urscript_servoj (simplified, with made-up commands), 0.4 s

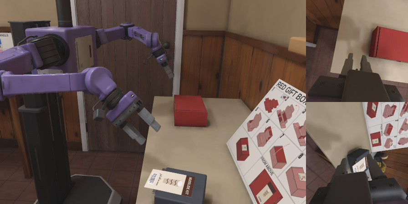R joints 108 110 67 131 -113 -58 -32, 475 -449 926, 73 -11 -68, 67 -9 74, 55. L joints 108 62 73 125 -87 -85 94, 517 217 941, 50 2 -87, 4 -100 0, 24. Torso joints 697. Base. Camera 548 -1060 1245, -9 94 -34, 99 10 2
right: servoj([1.8808, 1.9198, 1.1614, 2.2906, -1.9739, -1.0182, -0.5656])
right: rq_move(105)
left: servoj([1.8770, 1.0838, 1.2721, 2.1730, -1.5263, -1.4902, 1.6428])
left: rq_move(190)
set_torso([0.697])
set_base([0.000, 0.000, 0.0000])

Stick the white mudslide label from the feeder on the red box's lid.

right: servoj([1.8498, 2.0789, 1.1159, 2.1121, -2.0287, -0.6437, -0.9145])
left: servoj([1.8782, 1.0826, 1.2727, 2.1714, -1.5235, -1.4917, 1.6425])
set_torso([0.696])
set_base([0.000, 0.000, -0.0001])
